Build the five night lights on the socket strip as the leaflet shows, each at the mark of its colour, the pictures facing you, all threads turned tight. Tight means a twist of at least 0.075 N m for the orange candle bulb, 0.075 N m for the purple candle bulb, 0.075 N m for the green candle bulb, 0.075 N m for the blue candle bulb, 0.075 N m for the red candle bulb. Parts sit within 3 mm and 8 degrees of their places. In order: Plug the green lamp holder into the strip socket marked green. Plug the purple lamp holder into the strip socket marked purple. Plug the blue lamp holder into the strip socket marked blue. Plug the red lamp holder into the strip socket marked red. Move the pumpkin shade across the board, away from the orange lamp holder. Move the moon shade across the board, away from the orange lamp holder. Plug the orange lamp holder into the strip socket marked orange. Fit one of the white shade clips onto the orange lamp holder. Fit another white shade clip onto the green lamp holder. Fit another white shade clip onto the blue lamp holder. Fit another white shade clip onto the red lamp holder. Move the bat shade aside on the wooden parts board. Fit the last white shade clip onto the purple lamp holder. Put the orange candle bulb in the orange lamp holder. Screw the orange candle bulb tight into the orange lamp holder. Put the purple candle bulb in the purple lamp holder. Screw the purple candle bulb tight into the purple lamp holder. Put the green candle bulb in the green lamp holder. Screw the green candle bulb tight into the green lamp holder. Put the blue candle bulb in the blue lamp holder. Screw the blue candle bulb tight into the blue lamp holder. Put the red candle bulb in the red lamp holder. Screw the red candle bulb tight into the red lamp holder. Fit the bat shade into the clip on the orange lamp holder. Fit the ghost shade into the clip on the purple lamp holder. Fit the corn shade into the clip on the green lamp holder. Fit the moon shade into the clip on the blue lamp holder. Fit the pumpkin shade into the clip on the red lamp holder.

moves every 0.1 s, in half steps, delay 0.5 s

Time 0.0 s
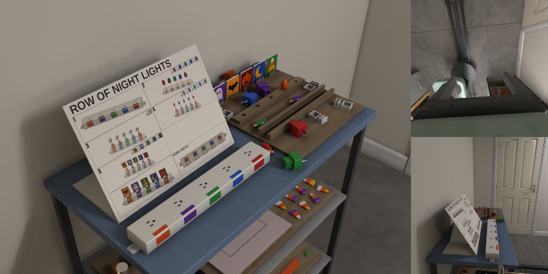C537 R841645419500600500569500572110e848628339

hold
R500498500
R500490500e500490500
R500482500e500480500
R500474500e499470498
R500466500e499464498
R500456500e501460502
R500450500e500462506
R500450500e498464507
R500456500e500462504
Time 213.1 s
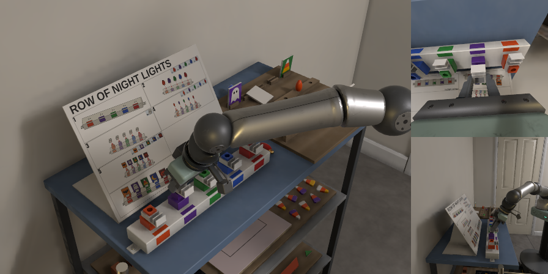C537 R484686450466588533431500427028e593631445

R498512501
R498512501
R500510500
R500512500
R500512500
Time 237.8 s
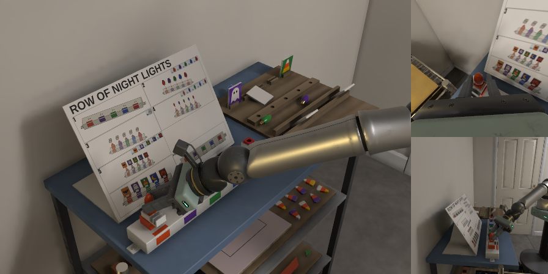C537 R467685436417556508509500600029e601623424

R499498498497424499500
R500498506497436499500
R504502505498456501488
R503504503498476501500
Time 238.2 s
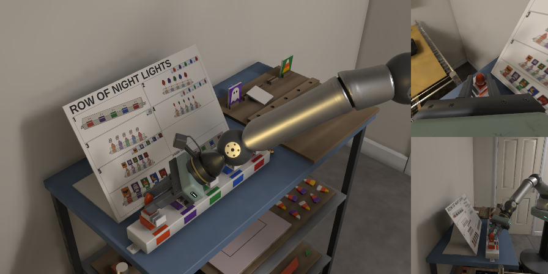C537 R467685434419556483479499598029e598615450

hold
hold
hold
R499504503502510499500
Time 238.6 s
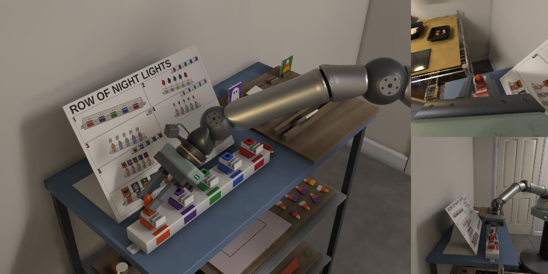C537 R467684433433556451441499580029e594628468

R499504503502522499500
R499504503500536500500
R499506503499550498500
R499506503501556497500
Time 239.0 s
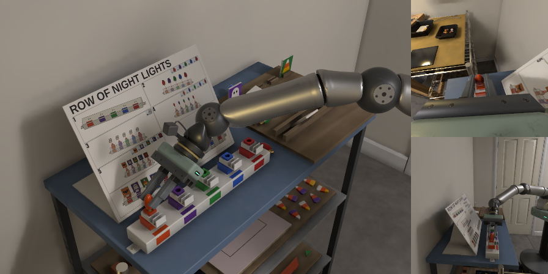C537 R468684434439555444432500574020e592634469

R501508504501558497500
R501508504499552498500
R500510504499544498500
R500510504501538497500
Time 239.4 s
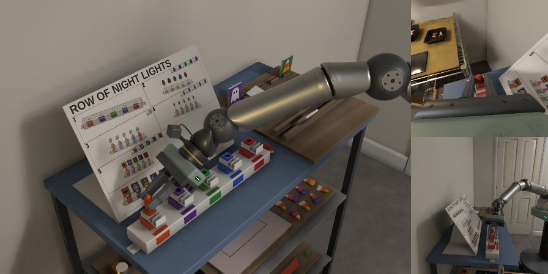C537 R467684434430555454445500583020e595626469

R500510504501538497500e515544374
R500508504499538498500
R500508504500538500500
R500506504502542499500e508596422
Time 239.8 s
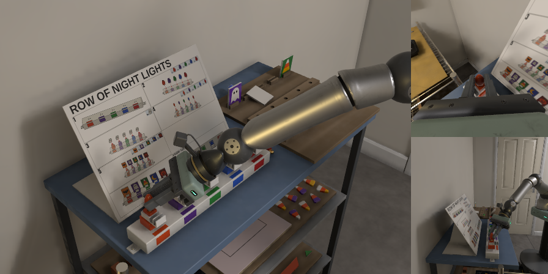C537 R467684435418556489487500599020e598615450

R500506504502548499500
R499504503502550499500
R501506502502540499500
R503506501500526500510
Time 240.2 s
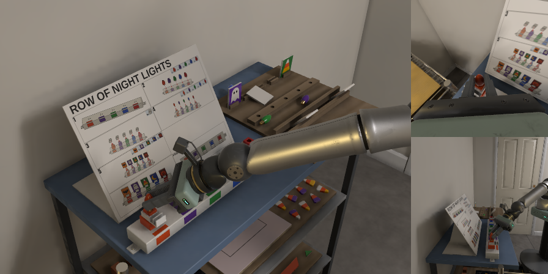C537 R467684435418556509511500599020e601623424

R503506501500512500500
hold
hold
R499500498500496500500
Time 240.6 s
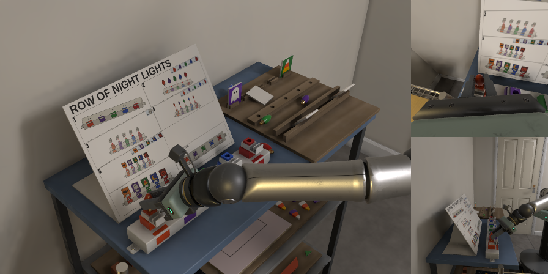C537 R467684436426556537544500590020e601643414

R497500499500484500500
R499498496500470500500
R501500497500462500500
R499502498500458500500
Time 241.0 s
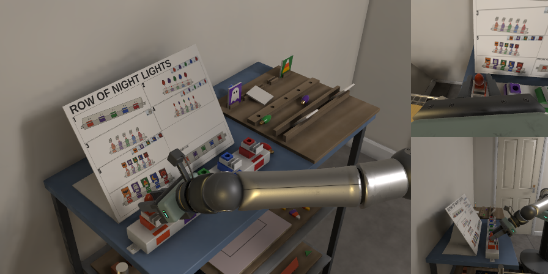C537 R468685436430556545555500584030e598649418

R500502500499456498500
R501502497499456498500e491408576
R500500496500458500500
R500500496502460499500
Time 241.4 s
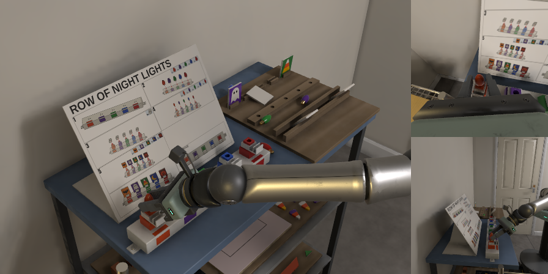C537 R467684436425556537544500590030e601644414

R499494496500462500500e484462624
R499496496500460500500
R499498496499458498500e486504608
R497496499497442499500e483532605
